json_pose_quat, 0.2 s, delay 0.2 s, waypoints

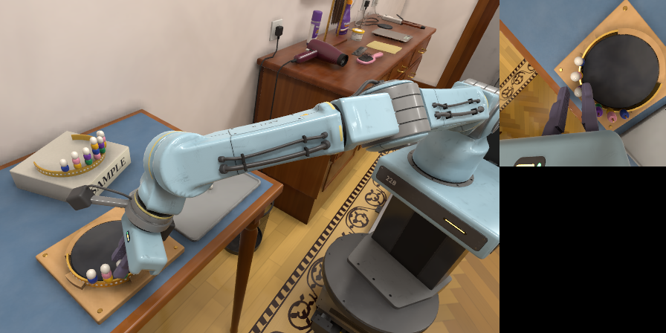R 870 -85 853, 52 -9 -85, -17 -98 0, 20. Camera 905 257 1289, -49 -62 -61, -83 55 10
{"arm": {"position": [0.870, -0.085, 0.853], "rotation": [0.024, 0.959, -0.084, 0.271], "gripper": 0.020}}

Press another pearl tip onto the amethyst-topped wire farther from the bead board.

{"arm": {"position": [0.864, -0.093, 0.873], "rotation": [0.020, 0.958, -0.085, 0.273]}}
